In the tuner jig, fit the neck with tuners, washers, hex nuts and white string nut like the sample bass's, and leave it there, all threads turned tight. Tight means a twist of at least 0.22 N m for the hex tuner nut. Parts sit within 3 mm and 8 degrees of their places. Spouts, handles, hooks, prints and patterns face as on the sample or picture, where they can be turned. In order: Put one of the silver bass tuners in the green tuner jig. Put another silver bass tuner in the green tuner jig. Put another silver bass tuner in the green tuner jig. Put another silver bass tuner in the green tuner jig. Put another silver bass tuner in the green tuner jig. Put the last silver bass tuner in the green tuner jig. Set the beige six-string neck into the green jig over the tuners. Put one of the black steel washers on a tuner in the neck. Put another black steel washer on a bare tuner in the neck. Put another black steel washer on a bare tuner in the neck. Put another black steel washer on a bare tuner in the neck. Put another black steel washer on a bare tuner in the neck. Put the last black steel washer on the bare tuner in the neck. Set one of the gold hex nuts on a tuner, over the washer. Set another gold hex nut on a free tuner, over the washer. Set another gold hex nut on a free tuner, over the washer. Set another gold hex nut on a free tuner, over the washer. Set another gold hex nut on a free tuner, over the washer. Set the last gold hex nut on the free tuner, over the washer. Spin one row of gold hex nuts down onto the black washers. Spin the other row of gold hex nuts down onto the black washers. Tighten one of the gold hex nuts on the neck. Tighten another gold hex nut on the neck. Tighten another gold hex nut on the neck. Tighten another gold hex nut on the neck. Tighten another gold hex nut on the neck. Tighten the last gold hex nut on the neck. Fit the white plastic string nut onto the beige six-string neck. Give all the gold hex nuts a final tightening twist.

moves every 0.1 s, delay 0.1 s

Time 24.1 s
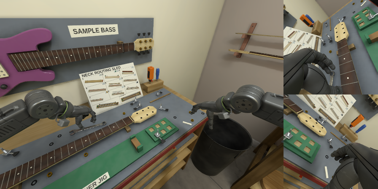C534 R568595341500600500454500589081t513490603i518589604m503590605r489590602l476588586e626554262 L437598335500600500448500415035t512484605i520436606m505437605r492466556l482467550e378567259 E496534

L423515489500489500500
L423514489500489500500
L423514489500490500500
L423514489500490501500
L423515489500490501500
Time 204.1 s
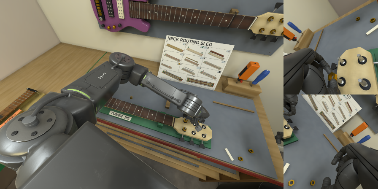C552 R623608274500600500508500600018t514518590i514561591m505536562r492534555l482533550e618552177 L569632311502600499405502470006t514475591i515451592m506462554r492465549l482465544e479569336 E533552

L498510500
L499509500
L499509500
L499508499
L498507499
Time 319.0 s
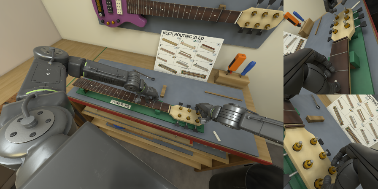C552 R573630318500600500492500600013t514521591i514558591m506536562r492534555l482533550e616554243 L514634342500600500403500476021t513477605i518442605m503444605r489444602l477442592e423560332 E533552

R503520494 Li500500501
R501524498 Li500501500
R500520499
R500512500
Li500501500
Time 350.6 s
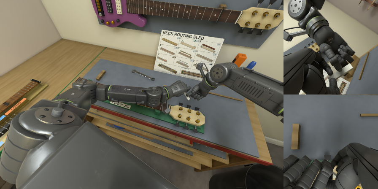C552 R558617338431569480555569548000t515530590i516547592m505537562r492533556l482533550e599556263 L557614344558571540429568482003t515473591i516453592m506462552r491464547l482465543e440593325 E533552

Rt500500499i500500499
Rt500502498i500498498m500500499r500500499l500500499
Rt501505497i501495497m500500497r500500497l500500498
Rl501500498
Rm500500497r500500497l501500498
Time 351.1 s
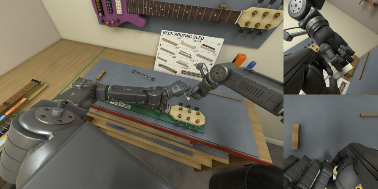C552 R558617338431569480555569548000t515531590i516545591m505537560r492533554l482533549e599556263 L557614344558571540429568482003t514474591i516454591m506462552r491464547l482465543e440593325 E533552

Rm500500497l501500498 Lt500492496i501507496
Rr500500498 Lt500499500i500501500
Rt500505498m500500497r500500498l500500498 L499498498t500501500i500499500
Lt500502500i500498500
Ri501495497m500500498r500500498l500500498 L497495496t500503500i500497500
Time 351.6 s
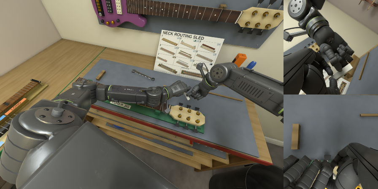C552 R558617338431569480555569548000t515531590i516545591m505537556r492533551l482533546e599556263 L557614344558571540429568482003t514474591i516454591m506462552r491464547l482465543e440593325 E533552

Rm500500498r500501498 L493491494t500506500i499492500m500501504r500502502l500502502
R501498499 L488486491t499509499i498487500m500501505r500503503l501502503
R503495499 L484481488t500505499m500500506r500501505l500501504
R504494500501499499500m500501499r500501499l500501499 L483481489499500502500i499494500m500500505r500500503
R501496499503498496500e500492500 L484486494497501505500m500500504r500500502l500500502
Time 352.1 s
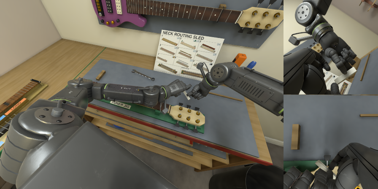C552 R559616338431569480555569548000t515532590i516545592m505537554r492534549l482533544e599556263 L553609341558571540429568482018t514482590i514440591m506463558r491466551l482467546e436591325 E533552

R496500498505495490500 L483493501493502511500m500500503r500500502
R490504497509491483500 L478497508488502518500l500500501
R485507496511488477500r499501499l500501499 L471498513485503525500r500500502l500500501
R482508496513485473500 L465497515482503529500r500500502l501500501
R481508495514483473500 L459497516480502531500l501500501
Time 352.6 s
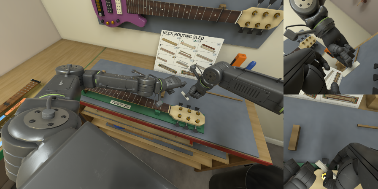C552 R557618338448583481561552560000t515532590i516545592m505538553r492535547l482534543e598552264 L544608343542586529416549476018t514482590i514439591m506463562r491466554l481467548e431577330 E533552

R481508495515480475500 L451497519479501531500r500500501
R482508494514476478500e489489508 L443498521481498528500l500500501
R484508495513472483500e492493506 L437498522484496522500
R486508495511469487500e497496502 L439499520489494515500
R487508495509467491500e501498499 L450500516493493509500
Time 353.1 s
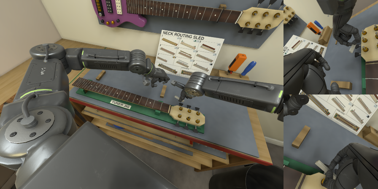C552 R551622337482598489549519585000t515532590i516545592m505538553r491536547l482535543e594546268 L521608351506600505406507467018t514482590i514439591m506463562r491466555l482467550e424558332 E533552

R489507495508465493500e507505495 L466500511496495505500
R491506496507464495500e511512492 L483499505
R493506496506464497500
R493505497505464498500 L499500499
R493504497504464499500
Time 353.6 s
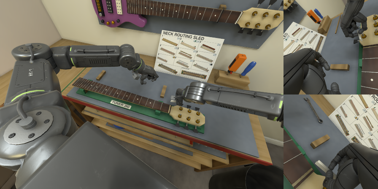C552 R547625336495600494502506600000t515532590i516545592m505538553r491536547l482535543e597548266 L510608355501600500407500462018t514482590i514439591m506463562r491466555l482467550e416556327 E533552

R493504497503464500500
R493504497502464500500e502504498
R494504497502464500500e502510499
R494504497503464500500
R494504497503464500500
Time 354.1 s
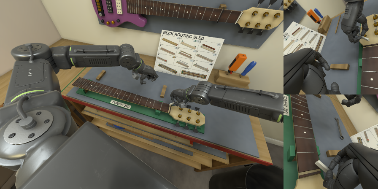C552 R544627335499600495453504588000t515532590i516545592m505538553r491536547l482535543e598549264 L509608355500600500407500462018t514482590i514439591m506463562r491466555l482467550e416556327 E533552

R494505497503463500500
R493504497503463500500
R493505497503463501500
R493507497503464501500
R494511496502470501500
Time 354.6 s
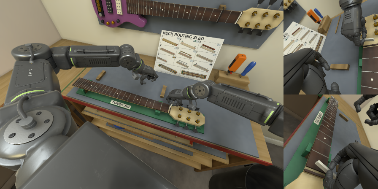C552 R541630335500600499416501554000t515532590i516545592m505538553r491536547l482535543e598561264 L509608355500600500407500462018t514482590i514439591m506463562r491466555l482467550e416556327 E533552

R496513497502480500500
R498511497
R500507498
R500503498
R500501499500500500500
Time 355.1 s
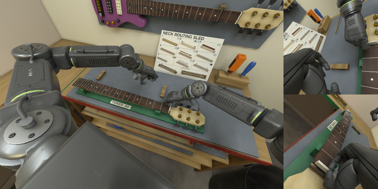C552 R540634334500600501406500534000t515532590i516545592m505538553r491536547l482535543e595569265 L509608355500600500407500462018t514482590i514439591m506463562r491466555l482467550e416556327 E533552

hold
R500499499
R500499498
R500501497502501498500
R500503495504502497500
R500505496504501497500e502495501
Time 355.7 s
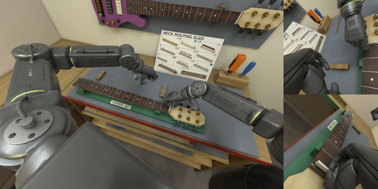C552 R540634334500600501406500534000t515532590i516545592m505538553r491536547l482535543e594569265 L509608355500600500407500462018t514482590i514439591m506463562r491466555l482467550e416556327 E533552

R499505496e501498500
R500504498
R500502498
R500501499
R499501499
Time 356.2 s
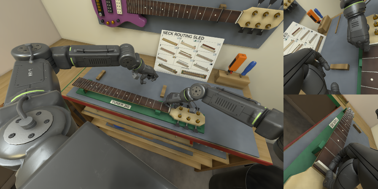C552 R540636334503600504406501535000t515532590i516545591m505538553r491536547l482535543e595568265 L509608355500600500407500462018t514482590i514439591m506463562r491466555l482467550e416555327 E533552

R498501499
hold
R498500499
R498500499
R499500499
